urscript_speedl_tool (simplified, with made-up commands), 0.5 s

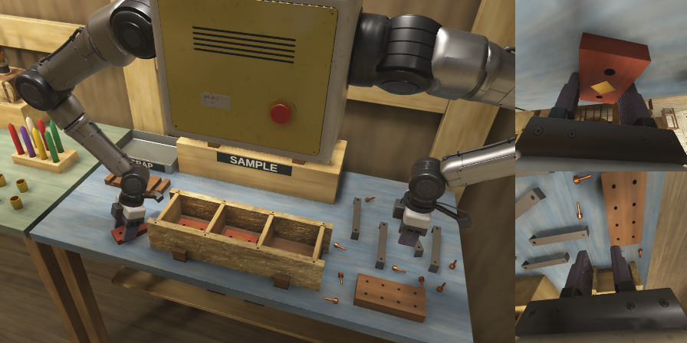R 377 700 688, 0 100 1, -29 1 -96, 27. L -371 867 854, -27 94 -21, 61 0 -79, 51. Base. Camera 888, 1 60 80, 100 -2 0

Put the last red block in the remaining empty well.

right: speedl(in_tool([0.000, 0.000, 0.000, 0.00, 0.00, 0.00]), a=5)
right: rq_move(182)
left: speedl(in_tool([-0.026, -0.001, -0.076, 0.00, 0.00, 0.00]), a=5)
left: rq_move(144)
set_base([0.000, 0.000, 0.000])
